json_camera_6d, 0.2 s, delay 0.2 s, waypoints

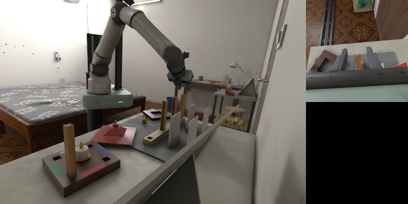R 161 -73 819, 37 50 78, 83 20 -52, 42. Base. Camera 320, 7 -97 -25
{"arm": {"position": [0.161, -0.073, 0.819], "rotation": [0.412, -0.842, 0.347, 0.834, 0.196, -0.515], "gripper": 0.042}, "base": [0.000, 0.000, 0.000]}

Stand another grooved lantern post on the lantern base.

{"arm": {"position": [0.160, -0.057, 0.826], "rotation": [0.408, -0.844, 0.348, 0.838, 0.194, -0.511], "gripper": 0.042}, "base": [0.000, 0.000, 0.000]}
